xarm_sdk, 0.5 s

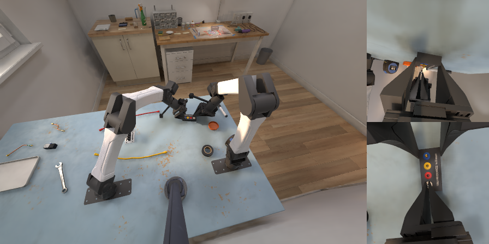R 379 -186 846, 5 45 -89, 98 -18 -3, 4. L 403 -121 820, -21 -70 -68, 96 -28 -1, 43. Camera -88 -15 1437, 58 -12 -80, -21 -98 0
right.set_servo_cartesian([379.1, -185.6, 845.9, -177.9, -26.7, 78.4])
right.set_gripper_position(42)
left.set_servo_cartesian([403.4, -121.2, 820.4, -179.0, 47.2, 74.4])
left.set_gripper_position(491)

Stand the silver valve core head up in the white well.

right.set_servo_cartesian([378.3, -185.6, 838.4, -177.8, -26.7, 78.4])
right.set_gripper_position(0)
left.set_servo_cartesian([403.3, -121.1, 820.4, -178.9, 47.2, 74.5])
left.set_gripper_position(443)
